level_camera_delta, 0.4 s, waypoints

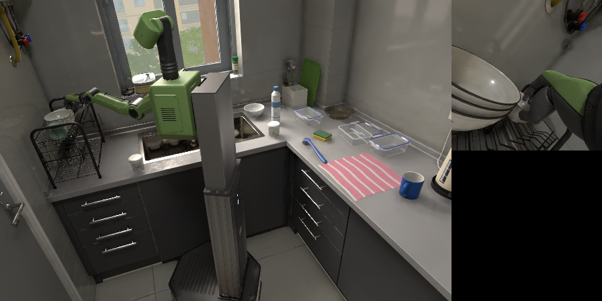R -939 580 1565, -53 80 28, -76 -59 28, 22, tips 15 28 124, 21 65 125, 5 65 125, -12 66 122. Base. Camera 1710, -4 51 86, 100 8 0

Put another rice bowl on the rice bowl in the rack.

R543465505489509492499t500500500i500500500m500500500r500500500 B500500500
